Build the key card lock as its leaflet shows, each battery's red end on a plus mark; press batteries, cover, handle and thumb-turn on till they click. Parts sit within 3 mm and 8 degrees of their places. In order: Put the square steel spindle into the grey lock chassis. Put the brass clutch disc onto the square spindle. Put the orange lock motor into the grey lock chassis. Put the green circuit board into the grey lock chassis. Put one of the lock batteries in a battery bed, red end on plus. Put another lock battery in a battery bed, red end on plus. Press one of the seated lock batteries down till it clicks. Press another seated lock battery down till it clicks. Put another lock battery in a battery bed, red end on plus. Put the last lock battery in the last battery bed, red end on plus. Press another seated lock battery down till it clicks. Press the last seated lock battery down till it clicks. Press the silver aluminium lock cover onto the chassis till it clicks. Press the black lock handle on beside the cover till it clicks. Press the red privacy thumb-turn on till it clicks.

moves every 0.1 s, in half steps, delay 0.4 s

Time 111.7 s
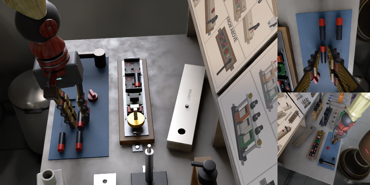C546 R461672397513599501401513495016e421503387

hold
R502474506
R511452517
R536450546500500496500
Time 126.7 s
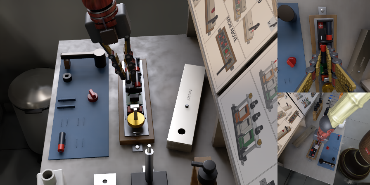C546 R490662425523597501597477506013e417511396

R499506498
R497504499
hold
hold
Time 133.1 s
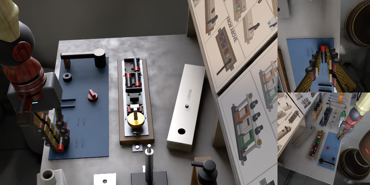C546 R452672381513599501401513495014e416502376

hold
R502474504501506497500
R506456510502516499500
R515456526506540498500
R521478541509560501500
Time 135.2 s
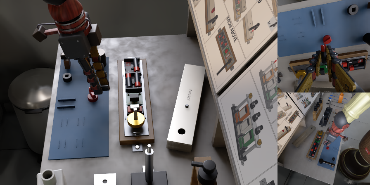C546 R473661414519598501514497599013e410503391

R529496549518576497500
R531500548518576497500
R530506546518574497500
R526508541516568498500
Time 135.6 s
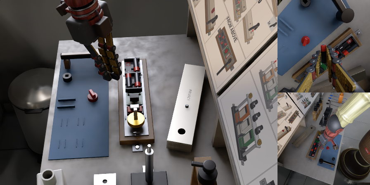C546 R480660424520598500563487577013e411507395

R517510530513550499500
R512504519508532499500
R505500507506516498500
hold
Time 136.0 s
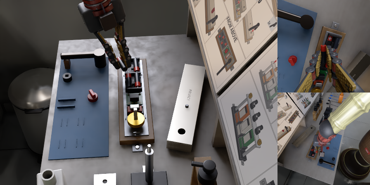C546 R486660434522598501592479532013e413512400

hold
hold
hold
R500502500
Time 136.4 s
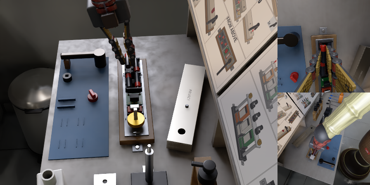C546 R489663439522597501597478506013e414515402

R500508500
R499510498
R499508498
R499506498
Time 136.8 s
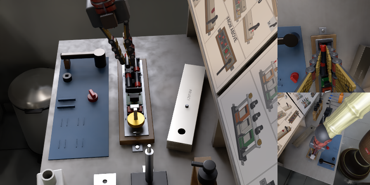C546 R489662439523597501597477505013e414515402

R499506498
R499504498
hold
hold
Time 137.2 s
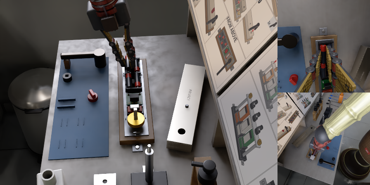C546 R489665439523597501597477505013e415516403

hold
R497498499501500502510
R497496499501500502507
R499496498500500500500
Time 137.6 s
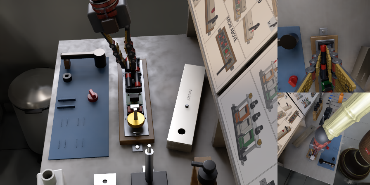C546 R490666439523597501597477505013e416517403

hold
hold
hold
R497492499
R493484499
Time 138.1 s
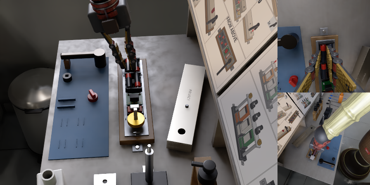C546 R489666439522597501597478505018e416517403

R493480499
R495486498
hold
hold
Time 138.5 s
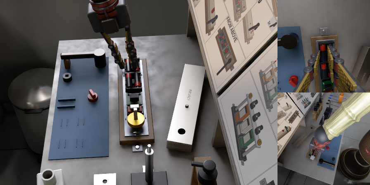C546 R489666439522597501597477505020e416517403

hold
R499496498500500500480
hold
hold
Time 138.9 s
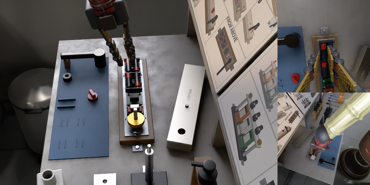C546 R488664439523597501597477505020e414516402

hold
hold
hold
hold
hold
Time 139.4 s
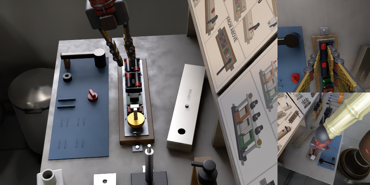C546 R489664439522597501597478505020e414516402

R499498498
R502506499
R504514498
R504520498
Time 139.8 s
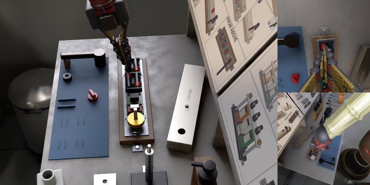C546 R489664439522597501597478505000e414516402

R504518498
R502518499
R502516499
R497500499
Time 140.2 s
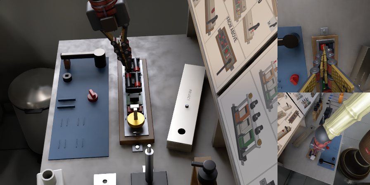C546 R489665439522597501597478505000e415517403

R493484494
R494476470
R495476441
R497488425
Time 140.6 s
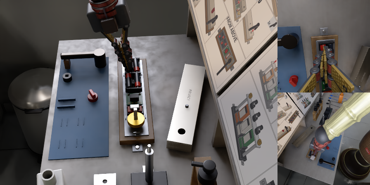C546 R489666439523597501597477505000e416518403

R501500430
R504512457
R507520484
R504524498
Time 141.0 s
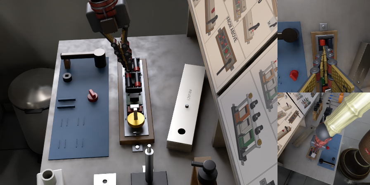C546 R489663434523597501597477505000e414514400

R503520501
R503518501
R502516499
R497500499
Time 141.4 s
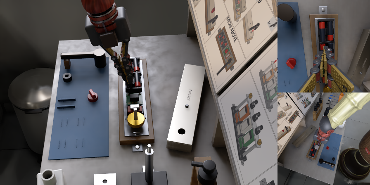C546 R490665425522597502597478505000e416514395

R493484499
R493482499
R495482498
hold
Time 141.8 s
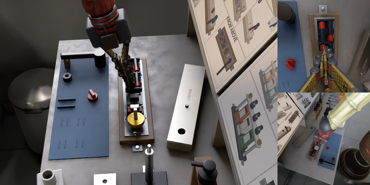C546 R490666425523597501597477505000e417516396

hold
hold
R506476493502502499540
R517454484504504498540
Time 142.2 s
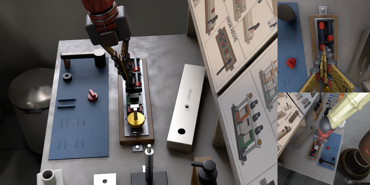C546 R490664425522597501597477505000e415513395

R543450463510510494540
R565468443514516492540
R584492431517520493540
R588506431518520492540
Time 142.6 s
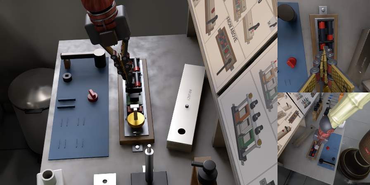C546 R490663424522597501597477505000e415513395

R581520434517518493540
R572520440514516492540
R551516455510512494539
R532510472508508494500
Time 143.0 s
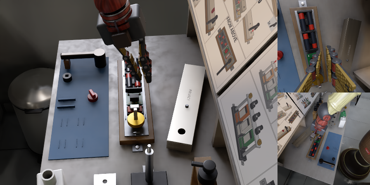C546 R502656415527596507596473493017e417510387

R512502488
hold
R498496501
hold
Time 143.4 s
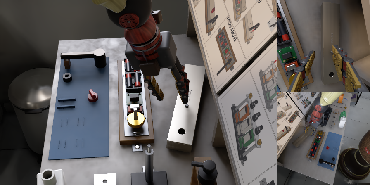C546 R517661403532594514594472480053e425517379

hold
R506510500
R514522498
R519528499
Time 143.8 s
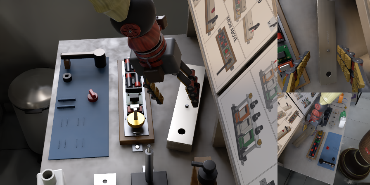C546 R519661402533593515593471478074e426519378

R520524501500502500500
R516522502501502502500
R510520502502500504500
R498512501504500509500
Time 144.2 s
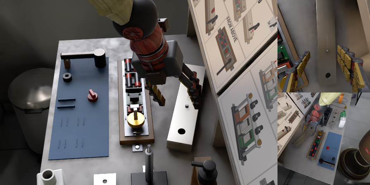C546 R521664401533593515593471478074e428521378

R487506501507500517500
R484500502508500525500
R480502504509500531500
R484502504506500530500
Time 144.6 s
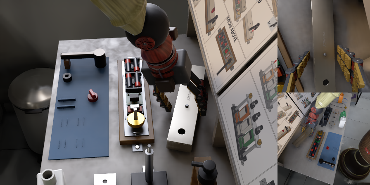C546 R525669402531594515593472477074e433526379

R484502502504498524500
Re528512499
R494496500502500504500
hold
